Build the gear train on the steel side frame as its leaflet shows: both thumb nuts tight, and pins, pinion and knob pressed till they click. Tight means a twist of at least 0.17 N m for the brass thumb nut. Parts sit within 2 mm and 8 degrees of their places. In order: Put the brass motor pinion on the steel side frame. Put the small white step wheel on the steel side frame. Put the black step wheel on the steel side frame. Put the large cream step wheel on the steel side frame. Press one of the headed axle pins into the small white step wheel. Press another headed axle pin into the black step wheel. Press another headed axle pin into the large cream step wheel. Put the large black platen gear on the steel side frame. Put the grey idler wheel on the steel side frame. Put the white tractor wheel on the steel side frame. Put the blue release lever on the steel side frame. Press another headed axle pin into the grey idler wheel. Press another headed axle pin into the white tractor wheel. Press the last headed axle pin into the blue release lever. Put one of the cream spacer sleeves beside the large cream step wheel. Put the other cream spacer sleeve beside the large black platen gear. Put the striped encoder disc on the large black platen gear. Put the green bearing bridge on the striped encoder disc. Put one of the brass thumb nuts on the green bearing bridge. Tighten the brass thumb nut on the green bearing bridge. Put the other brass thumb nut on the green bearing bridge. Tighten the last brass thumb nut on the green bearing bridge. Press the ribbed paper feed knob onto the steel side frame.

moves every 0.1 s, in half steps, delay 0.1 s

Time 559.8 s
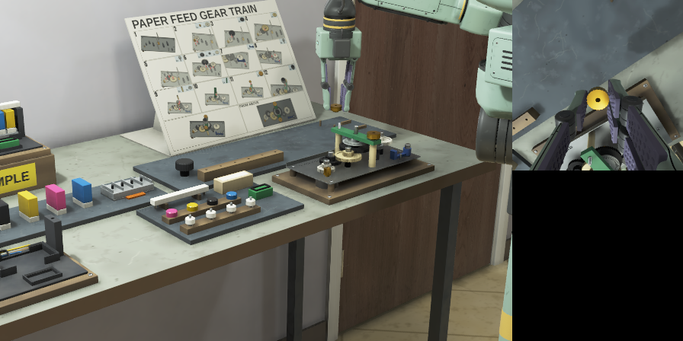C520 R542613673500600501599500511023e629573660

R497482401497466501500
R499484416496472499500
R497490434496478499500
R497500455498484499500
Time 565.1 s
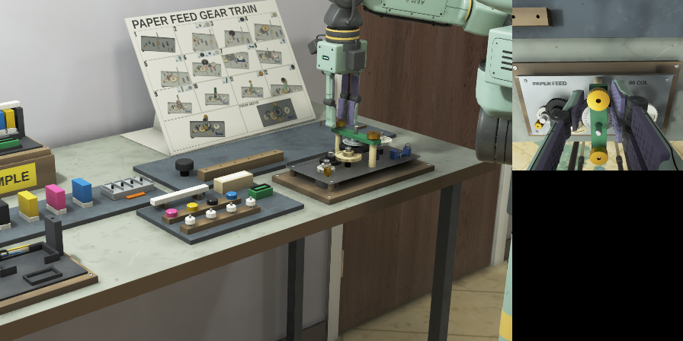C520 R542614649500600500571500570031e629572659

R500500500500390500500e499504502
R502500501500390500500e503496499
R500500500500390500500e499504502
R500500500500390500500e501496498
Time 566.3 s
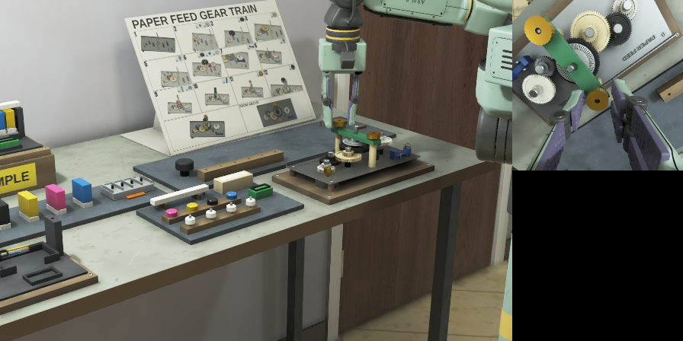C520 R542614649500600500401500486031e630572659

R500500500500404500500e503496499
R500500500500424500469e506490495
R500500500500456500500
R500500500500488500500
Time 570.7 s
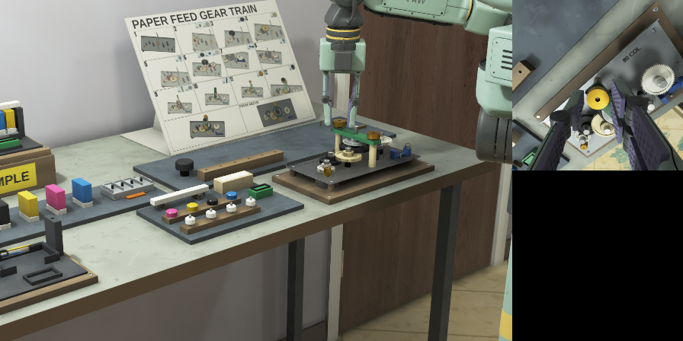C520 R542614649500600500600500506031e630572659

R500500500500390500500e500498500
R500500500500390500500e500500500
R500502500500388500500e497504501
R500500500500388500500e505494497
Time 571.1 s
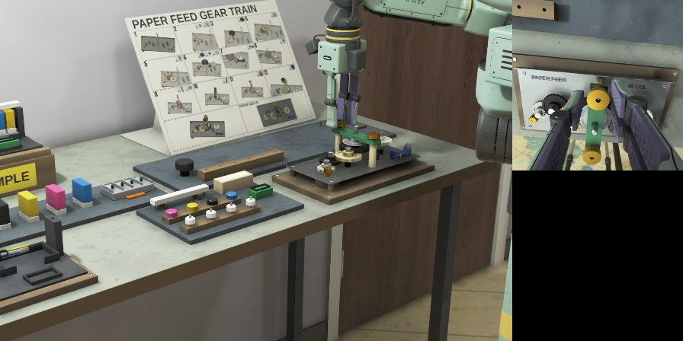C520 R542614649500600500563500577031e629572659

R500500500500388500500e499504502
R500500500500392500500e500500500
R500500500498392499500e503496499
R500500500500390500500e503496499
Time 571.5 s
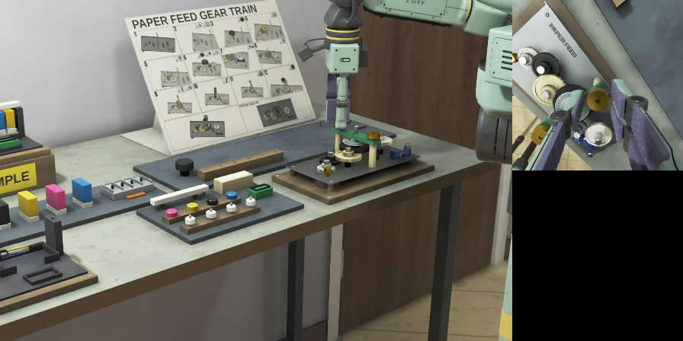C520 R542614649500600500486500599031e629572659

R500500500499386502500e499506502
R500500500500388500500e500500500
R500500500500390500500e501494498
R500500500500388500500e500500500
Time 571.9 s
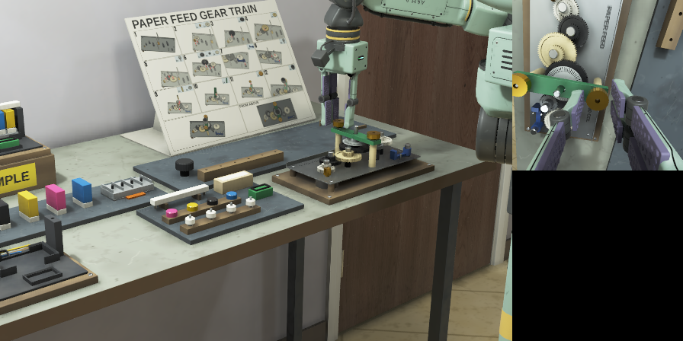C520 R542614649500600500417500556031e629572659

R500500500500388500500e500502500
R500500500500386500500e499504502
R500498500500390500500e501494498
R500500500500392500500e499504502
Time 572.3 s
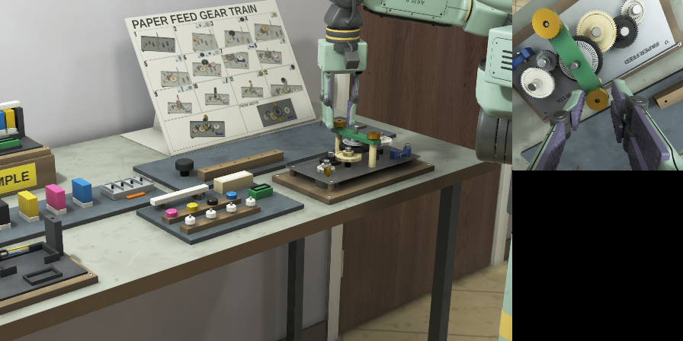C520 R542614649500600500403500475031e629572659

R500500500500406500500e500500500
R500500500500426500469e503492497
R500500500500456500500
R500500500500486500500
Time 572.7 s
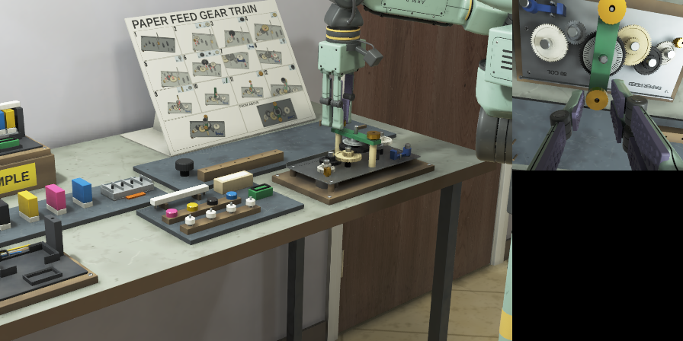C520 R542614649500600500436500423028e630572659

R500500500500526500500
R498500499500562500500
R498500499500588500500e510456480
R498500499500604500500e508456480
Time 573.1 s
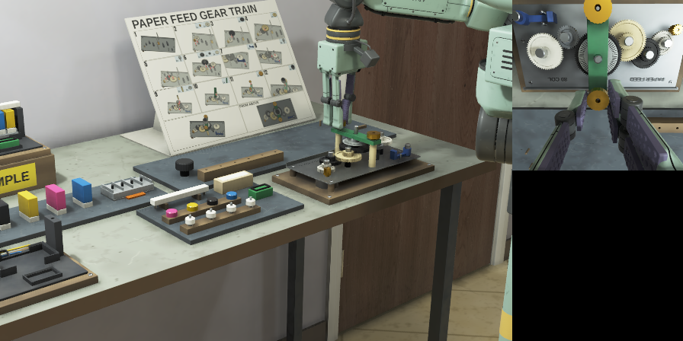C520 R542614649500600500418500443023e630569658

R498500499500612500500e503480490
R498500499500610500500e500500500
R498500499500610500500e500498500
R498500499500612500500e499504502
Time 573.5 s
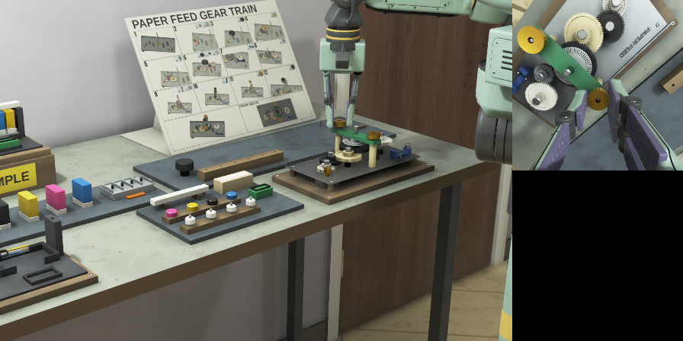C520 R542614649500600500402500521023e631564656

R500500500500612500500e499504502
R500500500500610500500e499504502
R500500500500610500500e501492496
R500500500500612500500e499492496
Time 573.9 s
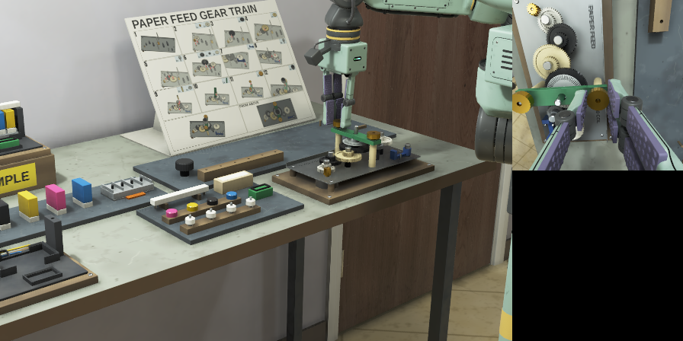C520 R542614649500600500450500587023e631564656

R500500500500612500500e498500499
R500500500501612498500e498498499
R500500500501610498500e497500501
R500500500500610500500e500500500
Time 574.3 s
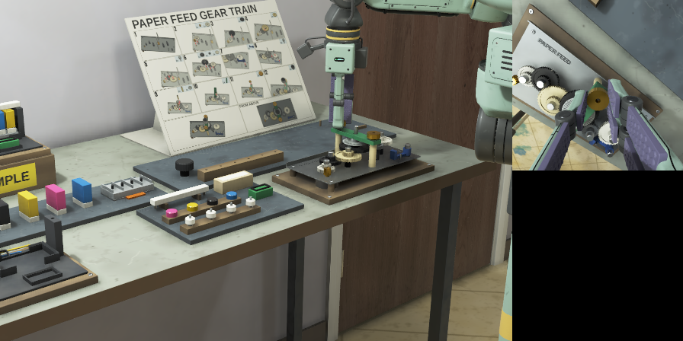C520 R542614649500600500521500598023e631563655

R500500500500610500500e500500500
R500500500500612500500e499504502
R500500500500612500500e500500500
R501500498500614500500e499504502
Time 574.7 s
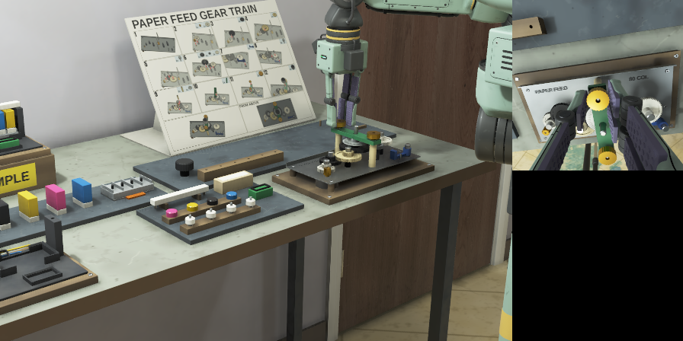C520 R542614649500600500591500542023e631564656

R501500498500612500500e500500500
R501500498498610499500e500500500
R501500498498610499500e499504502
R501500498498608499500e499496497
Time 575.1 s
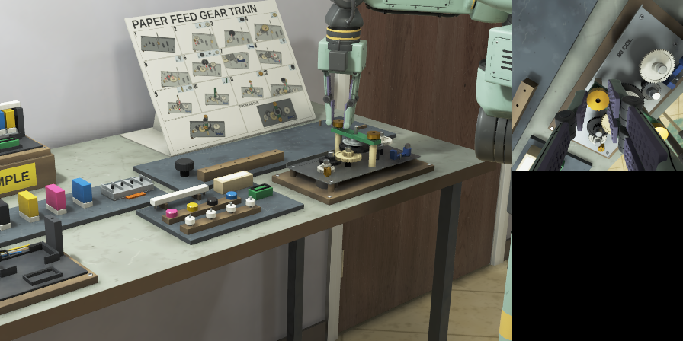C520 R542614649500600500592500460023e632564655

R501498498498594499500
R499498497500578500500e502472486
R499498497500546500500
R499498497498518499500
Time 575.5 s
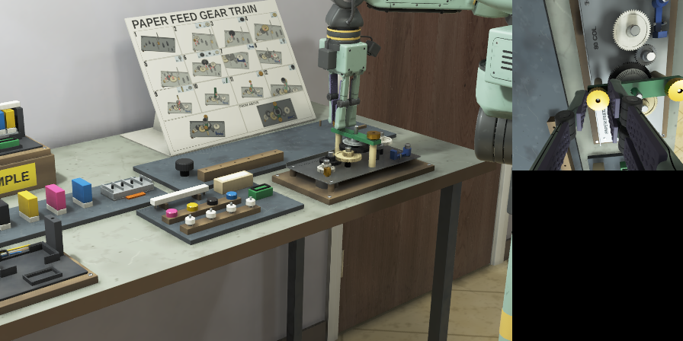C520 R542614649500600501550501413023e632560654

hold
hold
R499498497500496500510
R499498497500490500508
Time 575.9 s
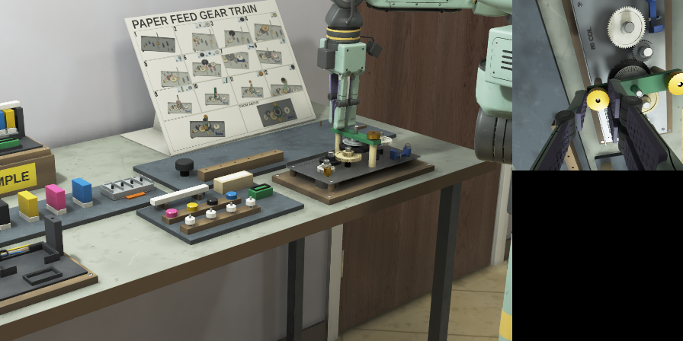C520 R542614649500600500547500411023e632559653

R499500497500466500500
R500500500500438500500
R499500502498414499500
R499500502500398500500
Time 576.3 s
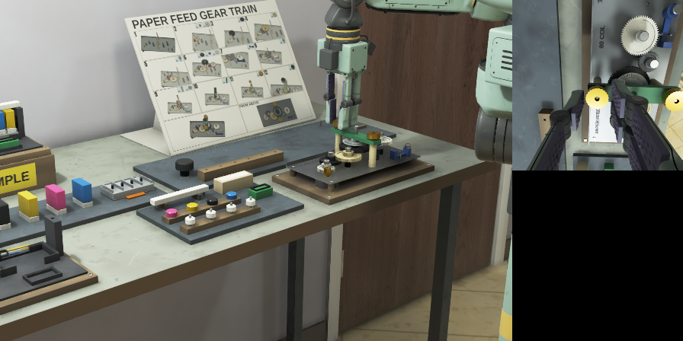C520 R542614649500600500573500432031e632562655

R500500500500392500500e490554524
R500500500500388500500e493534515
R500502500500388500500e496514505
R500500500500390500500e497502501
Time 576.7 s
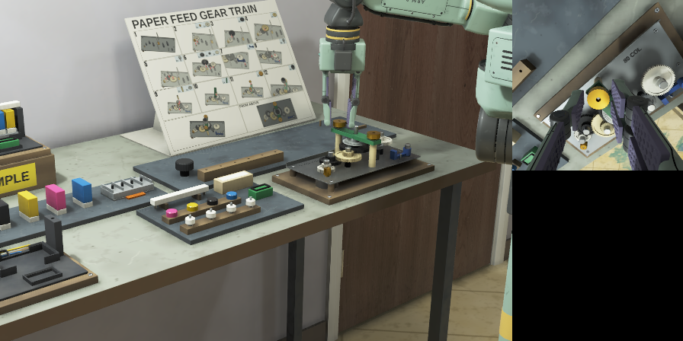C520 R542614649500600500600500506031e630572659

R500500500500390500500e499504502
R502500501500392500500e503492497
R500500500500390500500e499504502
R500500500500388500500e500500500
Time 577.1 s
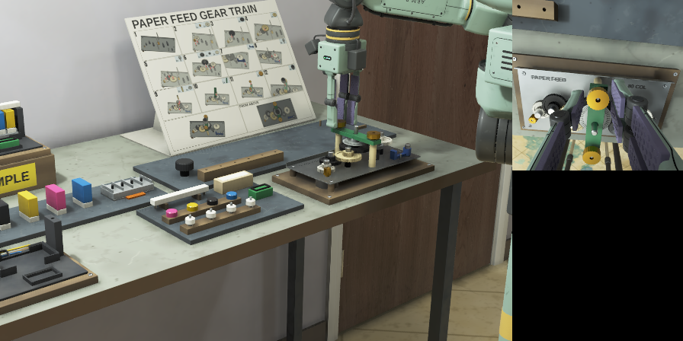C520 R542614649500600500563500578031e630572659

R500502500500390500500e500500500
R500500500500390500500e503496499
R500500500499388502500e499506502
R500500500500388500500e502500501
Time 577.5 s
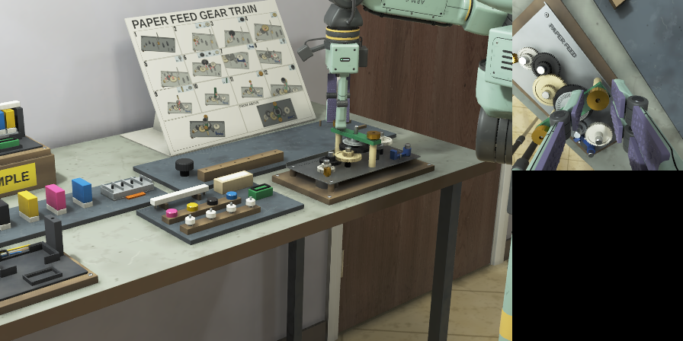C520 R542614649500600500485500599031e629572659

R500500500500388500500e501490496
R500500500500390500500e501496498
R500500500500388500500e497504501
R500500500500388500500e501506503
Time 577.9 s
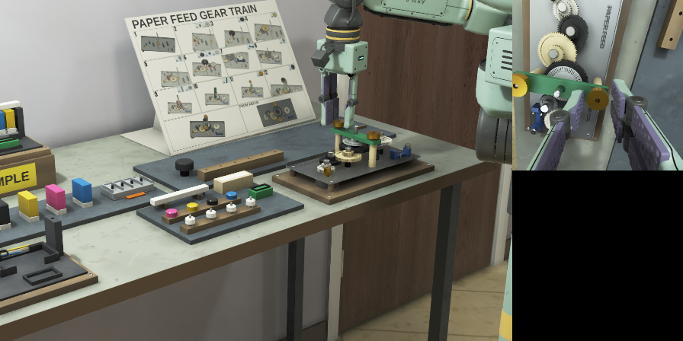C520 R542614649500600500417500556031e630572659

R500500500500388500500e505494497
R500500500500386500500e499504502
R500500500500390500500e500500500
R500500500500392500500e500502500
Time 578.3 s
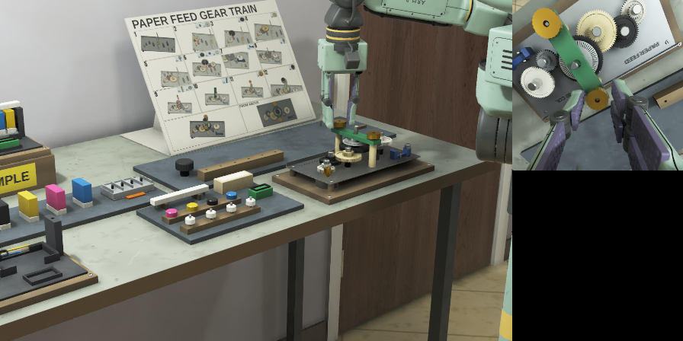C520 R542614649500600501401500486031e630572659

R500498500500408500500e501490496
R500500500500424500469e501496498
R500500500500456500500
R500500500500488500500
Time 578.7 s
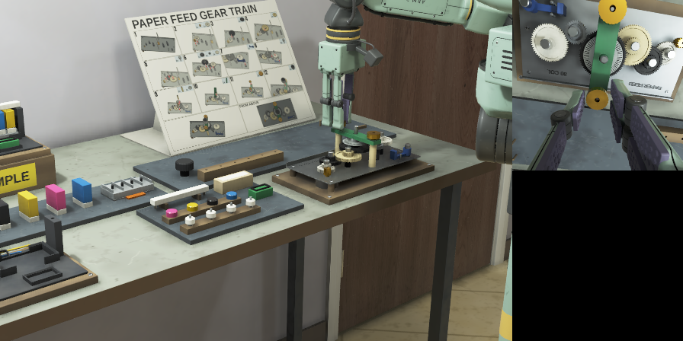C520 R542614649500600500437500423027e630571659

R498500499500526500500
R498500499500562500500
R498500499500588500500
R498500499500604500500
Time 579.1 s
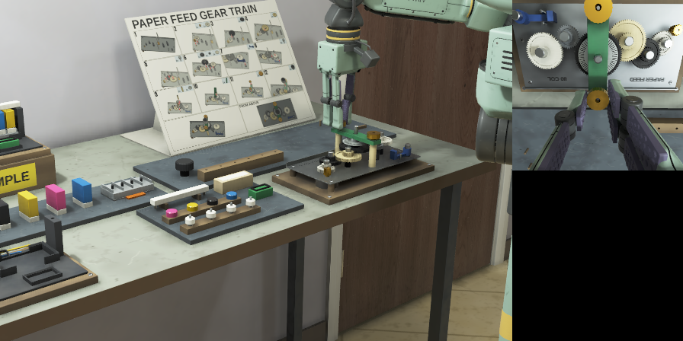C520 R542614649500600500418500443023e630570658

R500498500500612500500e506472487
R500498500500612500500e502484492
R498498499500610500500e501496498
R498498499500612500500e497502501
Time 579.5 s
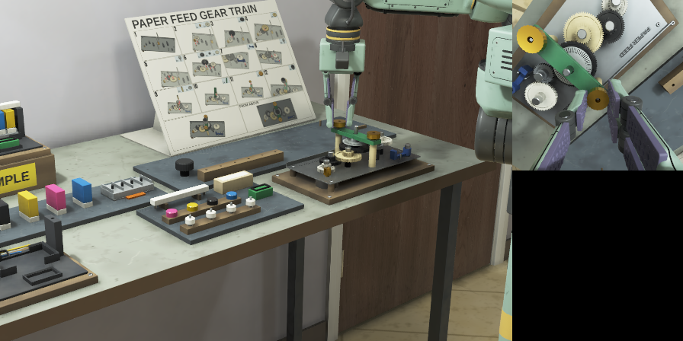C520 R542614649500600500401500510023e631563655

R498498499500612500500e498498499
R498498499500612500500e499502502
R500498500500614500500e500500500
R500498500500610500500e497502501
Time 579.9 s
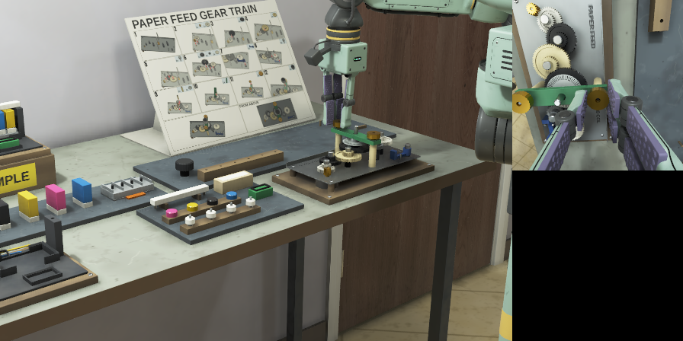C520 R542614649500600500451500587023e631564655

R500498500500608500500e497506503
R500498500500612500500e499496497
R500498500500610500500e498500499
R500498500501614498500e498498499
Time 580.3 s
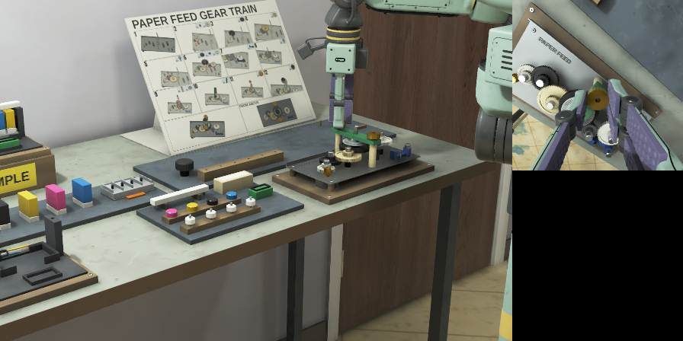C520 R542614649500600500519500598023e632564655

R500498500501614498500e497500501
R500498500500612500500e499502502
R500498500500612500500e501496498
R500498500500610500500e500502500
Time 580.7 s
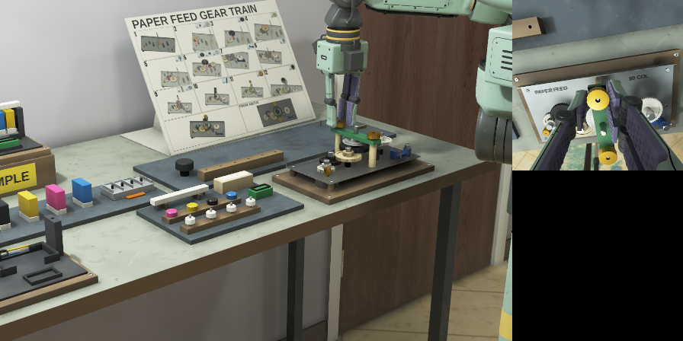C520 R542614649500600500591500541023e631564656

R500498500500610500500e500500500
R500498500500610500500e500500500
R500498500500612500500e501490496
R500498500500608500500e499494497
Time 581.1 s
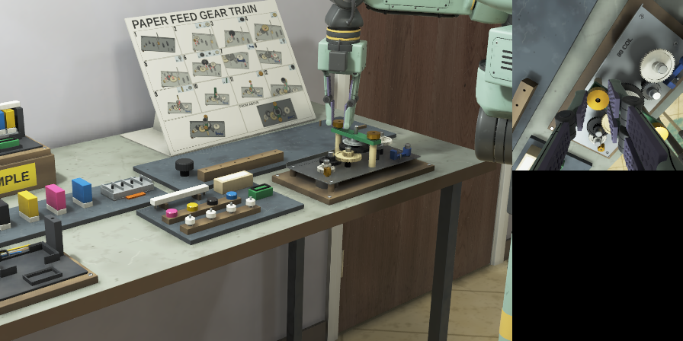C520 R542614649500600500592500461023e632564656

R500498500500598500500
R500498500500578500500e502476488
R500498500500544500500
R500498500500516500500
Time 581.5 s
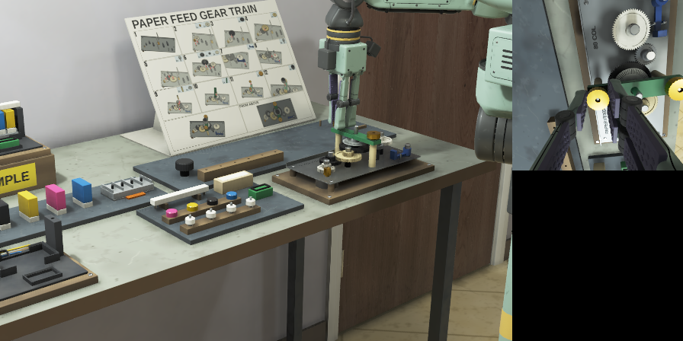C520 R542614649500600500549501413023e632561654

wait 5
R501496498
hold
hold
R500496500498498499510
R500496500498490499508
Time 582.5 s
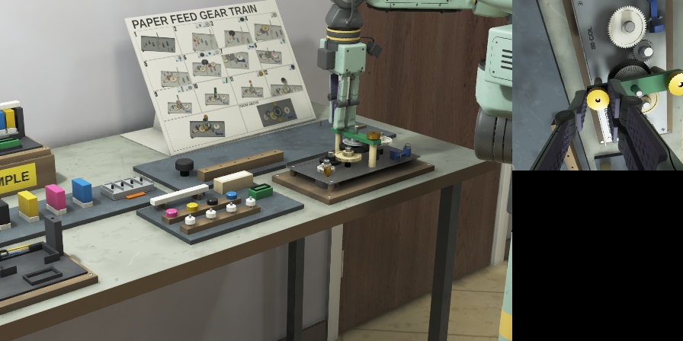C520 R542614649500600501547501412023e632560653

R501496498500466500500
R501500498500440500500
R500502500500414500500
R499502502500400500500
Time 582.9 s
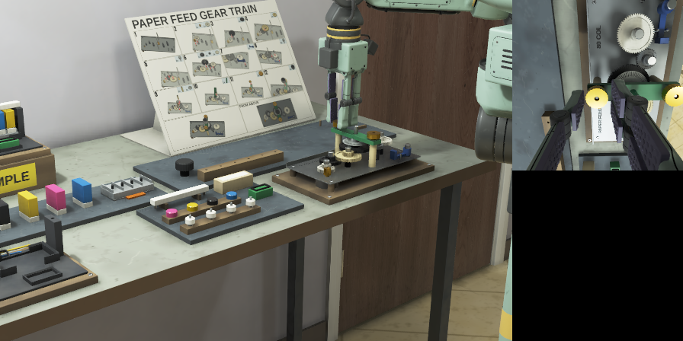C520 R542614649500600500567500426031e632563655

R500500500500390500500e488554524
R500500500500388500500e491534514
R500500500500390500500e498514506
R500500500500392500500e501494498
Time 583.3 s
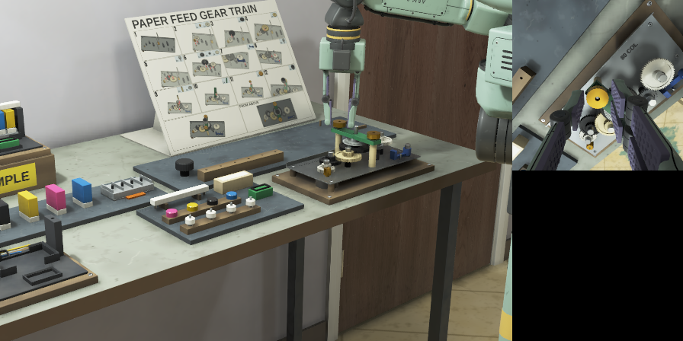C520 R542614649500600500600500496031e630572659

R500500500500392500500e497502501
R500500500500388500500e500498500
R500500500499386502500e500500500
R500500500500388500500e503496499
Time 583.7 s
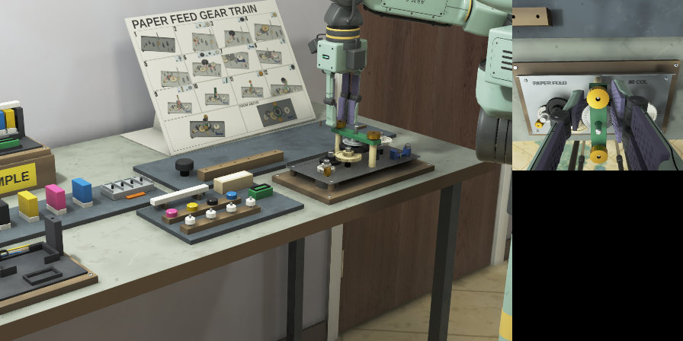C520 R542614649500600500571500570031e629572659

R500500500500390500500e499504502
R500500500500388500500e500500500
R500500500499390502500e503494497
R500500500499388502500e500502500
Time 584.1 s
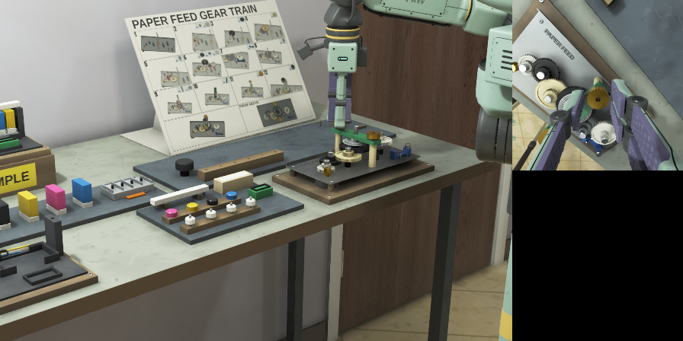C520 R542614649500600500506500600031e629572659

R500500500500388500500e497502501
R500502500500388500500e499504502
R500500500500388500500e503492497
R500500500500390500500e499504502
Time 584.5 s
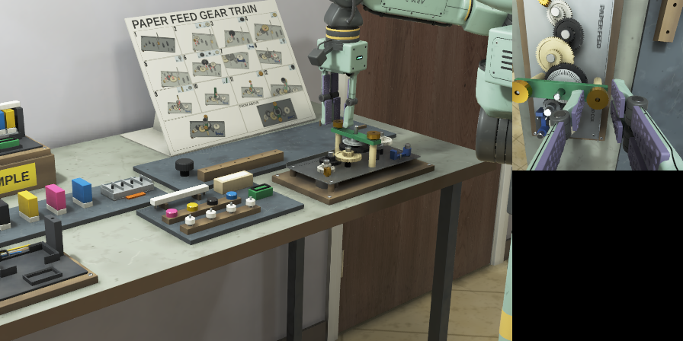C520 R542614649500600500423500564031e629572659

R500500500500388500500e500500500
R500500500500390500500e500500500
R500500500500390500500e503496499
R500500500499392502500e499506502
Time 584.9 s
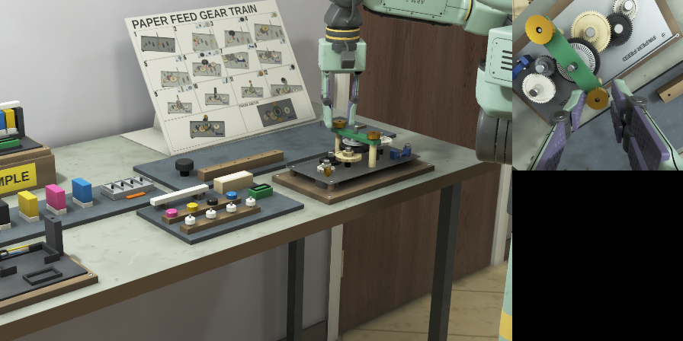C520 R542614649500600500401500486031e629572659

R500500500500408500500e503496499
R500500500500426500469e501496498
R500500500500454500500
R500500500500486500500
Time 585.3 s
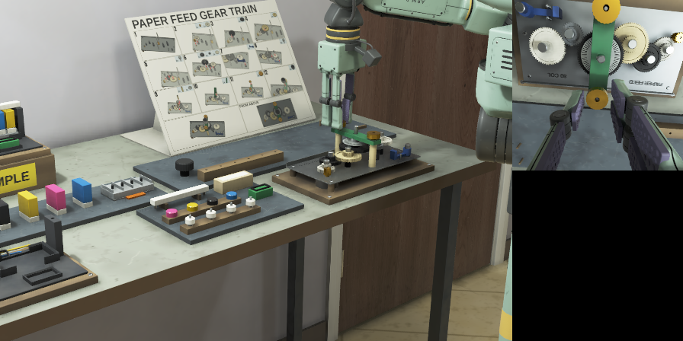C520 R542614649500600500433500426030e630572659

R500500500500526500500
R498500499500562500500
R498500499500590500500
R498500499500606500500
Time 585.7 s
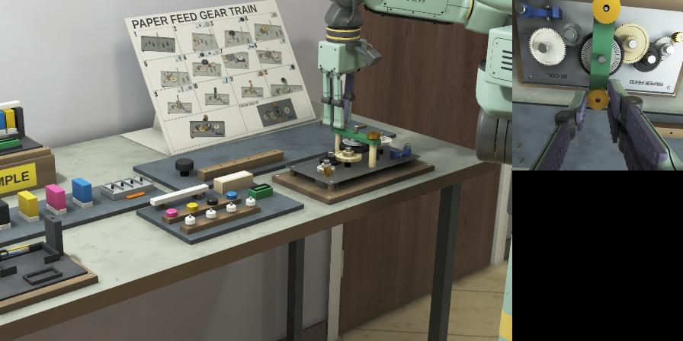C520 R542614649500600500423500436023e630570658

R498498499500612500500e504470487
R500498500500608500500e502488494
R500498500500612500500e500500500
R500498500500610500500e497506503
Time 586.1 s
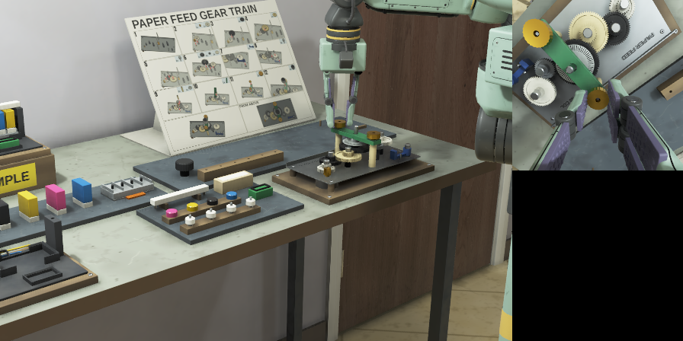C520 R542614649500600500401500511023e631564656

R500498500500612500500e498498499
R500498500501610498500e499492497
R500498500501612498500e499488496
R500498500500610500500e500500500
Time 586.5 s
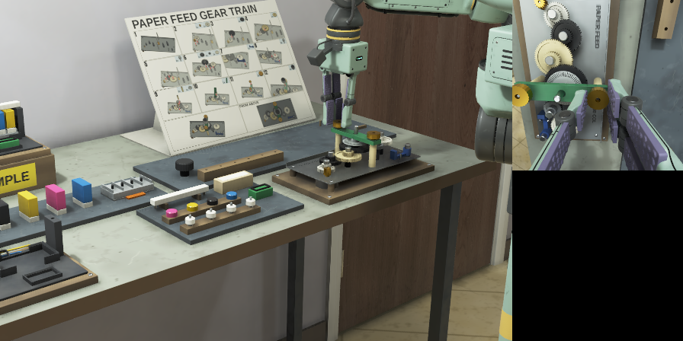C520 R542614649500600500441500581023e631564656

R500498500500610500500e501498498
R500498500500610500500e500500500
R500498500500612500500e499504502
R500498500500612500500e501496498
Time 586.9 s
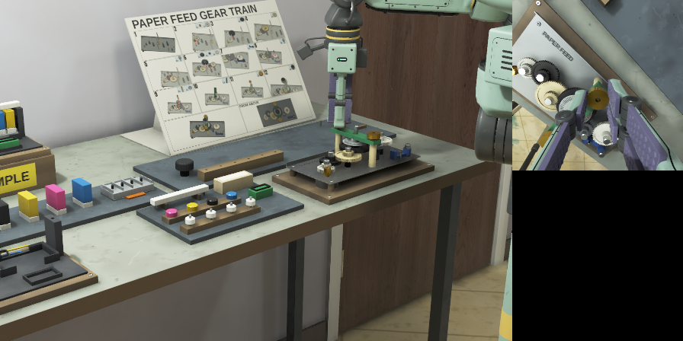C520 R542614649500600500510500600023e631563655

R500498500500610500500e500500500
R500498500500610500500e500500500
R501498498500610500500e498500499
R501498498500610500500e497502501
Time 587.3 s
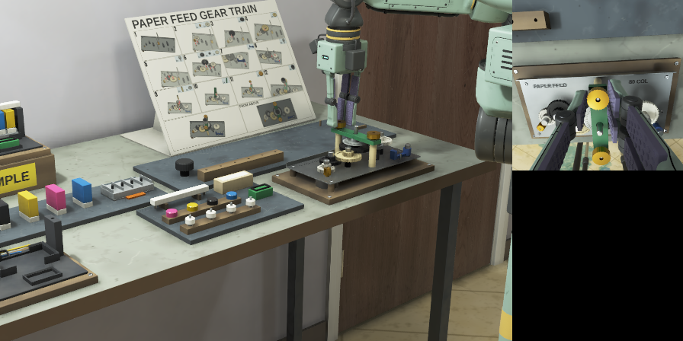C520 R542614649500600500586500551023e632563655

R501498498498612499500e499496497
R501498498498612499500e497502501
R501498498498614499500e498498499
R501498498499608497500e497500501
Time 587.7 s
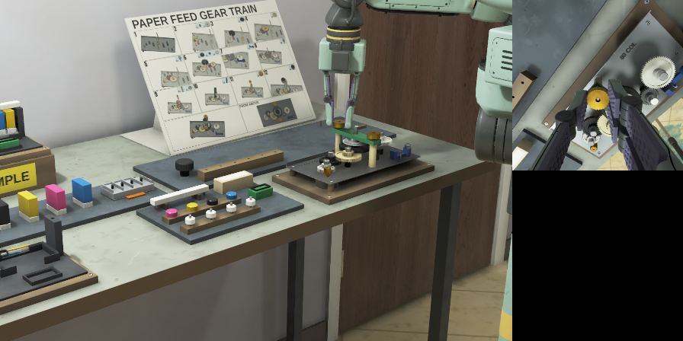C520 R542614649499600500596501471023e632564655

R501498498501596498500
R501498498500578500500e502476488
R499498497500546500500
hold
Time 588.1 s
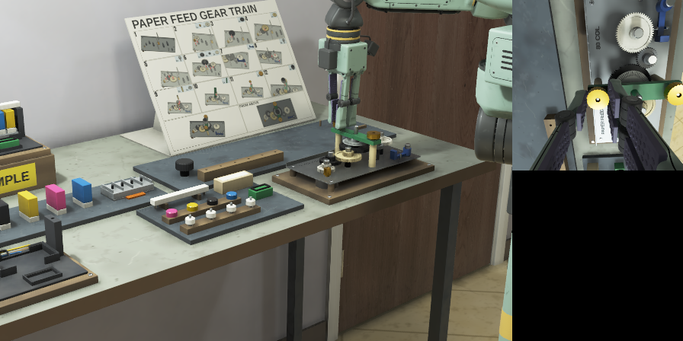C520 R542614649500600500553500415023e632561654

hold
hold
R501498498500496500510
R499498497500490500508
